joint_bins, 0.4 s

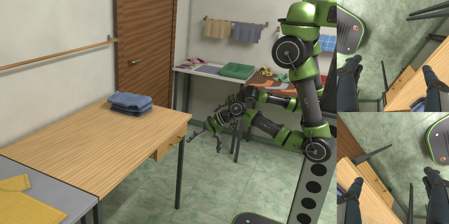R joints -18 -29 128 -39 -53 -124, 404 -186 890, 34 0 -94, -86 40 -31, 126, tips 0 -75 145, 12 74 147, -12 73 147. L joints -11 -33 136 -30 -56 -135, 376 220 923, 30 0 -96, 86 44 27, 126, tips 0 75 145, 12 -74 146, -12 -74 147. Torso joints 667. Base. Camera -7 1398 1631, 40 -82 -41, -89 -46 5

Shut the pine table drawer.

147 120 146 146 125 105 255 128 128 128 128 128 128 128 128 128 128 128 128 128 128 128 255 128 128 128 128 128 128 128 128 128 128 128 128 128
